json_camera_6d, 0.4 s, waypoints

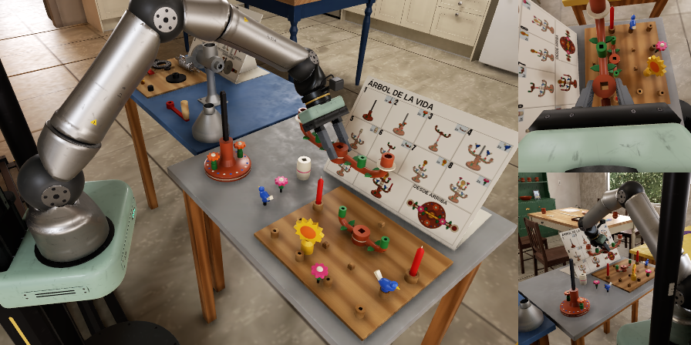R 192 -52 939, 40 91 6, -79 38 -48, 38. Base. Camera 1514, -1 -80 -60
{"arm": {"position": [0.192, -0.052, 0.939], "rotation": [0.463, -0.148, -0.874, -0.790, 0.379, -0.483], "gripper": 0.038}, "base": [0.000, 0.000, 0.000]}

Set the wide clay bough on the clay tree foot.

{"arm": {"position": [0.081, -0.149, 0.958], "rotation": [0.474, -0.155, -0.867, -0.782, 0.378, -0.495], "gripper": 0.028}, "base": [0.000, 0.000, 0.000]}
